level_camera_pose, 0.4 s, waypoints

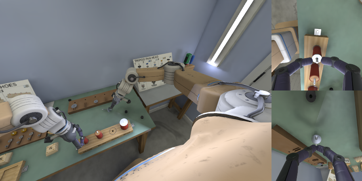R -169 527 399, -49 87 10, -20 0 -98, 0, tips 0 -8 146, 0 6 146. L -288 527 177, 11 99 6, -52 0 86, 18, tips 0 18 130, 0 -17 131. Base. Camera 612, 0 69 73, 100 0 0
R458632350451587510480500402000t500500500i500500500 L428632294511599506448500586018t500500500i500500500 B500500500

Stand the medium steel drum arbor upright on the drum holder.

Rt500502499i500496499 L428627294511599506449500586025t500503500i500496500
